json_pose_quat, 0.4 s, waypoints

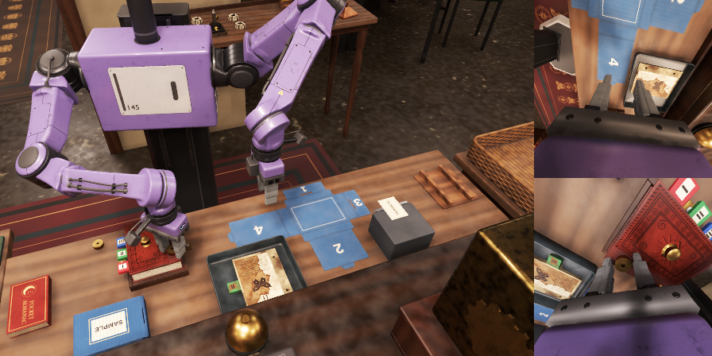R 497 55 74, 0 0 -100, -47 -88 0, 36. L 420 293 173, 0 0 -100, 97 26 0, 40. Base. Camera 1093 243 869, -72 5 -69, 7 100 0
{"right": {"position": [0.497, 0.055, 0.074], "rotation": [0.001, -0.970, 0.241, -0.001], "gripper": 0.036}, "left": {"position": [0.420, 0.293, 0.173], "rotation": [0.000, -0.608, -0.794, 0.000], "gripper": 0.040}, "base": [0.000, 0.000, 0.000]}

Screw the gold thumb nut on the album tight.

{"right": {"position": [0.496, 0.055, 0.074], "rotation": [0.000, -0.967, -0.256, -0.001]}, "left": {"rotation": [0.000, -0.608, -0.794, -0.001]}}
